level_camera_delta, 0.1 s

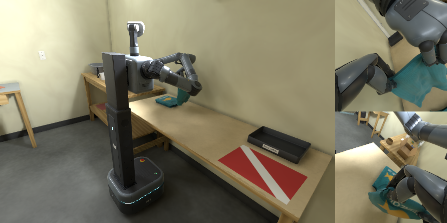R 119 370 1551, 7 100 -6, -73 10 67, 2, tips 12 35 124, 24 52 125, 6 55 127, -13 50 122. L 216 366 1644, 7 100 -6, -73 9 67, 3, tips 16 -29 123, 24 -48 124, 6 -49 125, -13 -47 121. Base. Camera 1448, 1 40 92, 100 -2 0

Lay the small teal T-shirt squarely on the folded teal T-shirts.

R488507510499500498498t509538481i498479490m500483491r500499498 L489507511500500498497t505464484i498521489m500512493r499500500 B500500500
